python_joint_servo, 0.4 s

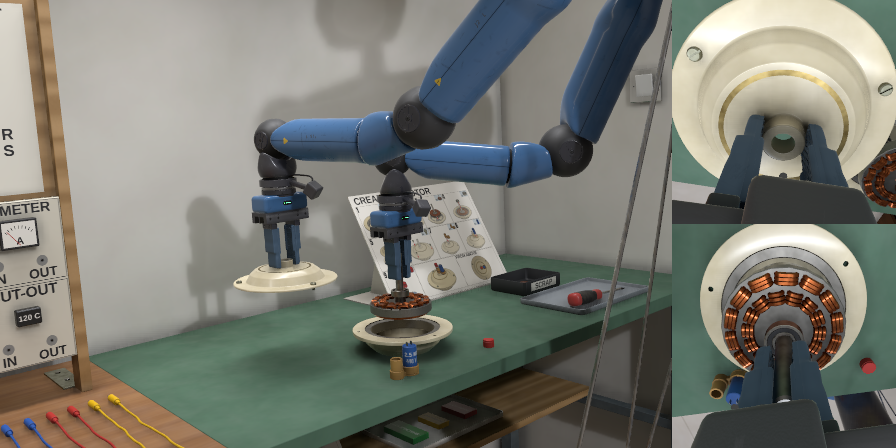R joints -27 18 81 0 -98 46, 493 -1 152, 0 0 -100, -32 -95 0, 15. L joints -7 39 54 0 -93 -13, 655 150 199, 0 0 -100, -33 -95 0, 32. Torso joints 838. Base. Camera -133 1207 438, 53 -84 -14, -85 -53 -6
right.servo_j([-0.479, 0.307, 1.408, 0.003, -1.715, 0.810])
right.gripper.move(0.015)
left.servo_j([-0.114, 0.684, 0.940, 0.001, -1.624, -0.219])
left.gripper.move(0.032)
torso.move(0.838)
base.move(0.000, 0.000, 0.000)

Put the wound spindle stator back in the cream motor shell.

right.servo_j([-0.481, 0.302, 1.344, 0.002, -1.645, 0.812])
right.gripper.move(0.000)
left.servo_j([-0.114, 0.676, 0.959, 0.001, -1.634, -0.218])
left.gripper.move(0.000)
